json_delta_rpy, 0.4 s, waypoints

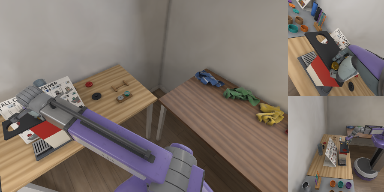R 624 358 305, -1 -1 -100, 89 45 -1, 28, tips 15 26 122, 24 70 123, 6 69 123, -8 29 72, -17 31 64. Base. Camera 21 130 894, 55 -36 -75, -55 -84 0

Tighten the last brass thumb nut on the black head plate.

{"arm": {"position": {"x": 1.4, "y": -1.0, "z": 0.8}, "rotation": {"roll": 0.8, "pitch": -0.6, "yaw": 44.6}, "thumb": {"thumb_x": 0.0, "thumb_y": -0.2, "thumb_z": 0.0}, "index": {"index_x": 0.0, "index_y": -0.2, "index_z": 0.1}, "middle": {"middle_x": 0.2, "middle_y": -0.3, "middle_z": 0.2}, "ring": {"ring_x": -0.7, "ring_y": 1.7, "ring_z": 5.0}, "little": {"little_x": -0.1, "little_y": 1.9, "little_z": 3.8}}, "base": {"forward": 0.0, "left": -0.1, "turn_left": 0.0}}
